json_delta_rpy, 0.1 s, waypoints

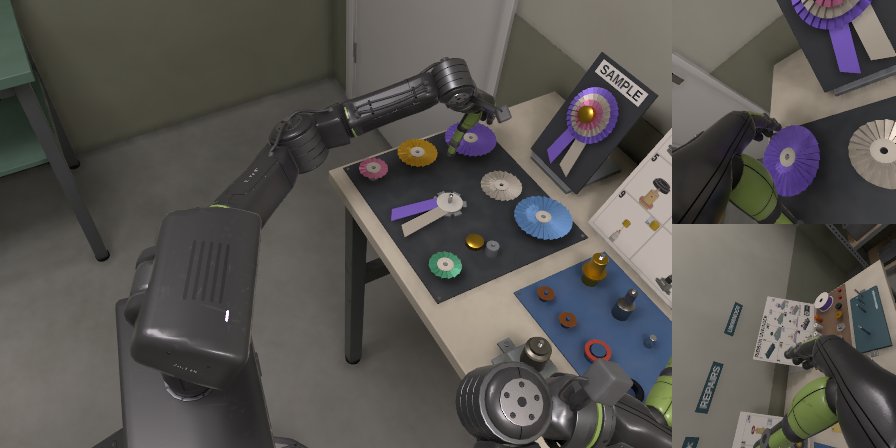R 511 -244 419, 95 31 -6, 28 -91 -31, 96, tips 15 -12 123, 21 106 124, 4 106 125, -13 107 122, -28 104 102. L 625 488 68, -3 5 -100, -84 -55 0, 96, tips 15 22 118, 21 -111 121, 4 -112 122, -13 -113 118, -28 -111 98. Base. Camera 100 -394 965, 17 62 -77, 96 -27 -1

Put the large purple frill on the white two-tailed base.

{"right": {"position": {"x": -0.3, "y": 0.1, "z": 1.0}, "rotation": {"roll": 0.0, "pitch": -0.1, "yaw": 0.0}}, "left": {"position": {"x": 11.0, "y": 13.9, "z": -1.9}, "rotation": {"roll": 0.3, "pitch": -0.6, "yaw": -0.4}, "thumb": {"thumb_x": -0.1, "thumb_y": -2.8, "thumb_z": 1.0}, "index": {"index_x": 0.0, "index_y": -0.6, "index_z": -0.5}, "middle": {"middle_x": -0.1, "middle_y": -0.6, "middle_z": -0.9}, "ring": {"ring_x": -0.1, "ring_y": 0.0, "ring_z": -0.3}, "little": {"little_x": 0.0, "little_y": 0.0, "little_z": 0.2}}, "base": {"forward": 0.1, "left": 0.1, "turn_left": 0.0}}
